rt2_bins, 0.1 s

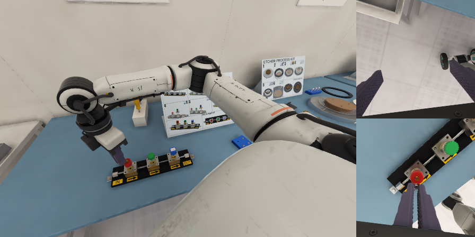R 429 -46 986, 0 0 -100, -97 -25 0, 8. L 329 501 1210, 0 0 -100, 0 -100 0, 128. Base. Head -41 41. Camera 133 -55 1370, 56 -50 -66, -66 -75 0

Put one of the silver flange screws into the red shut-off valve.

0 128 129 119 128 128 128 245 128 128 128 128 128 128 0 128 128 128 128 128
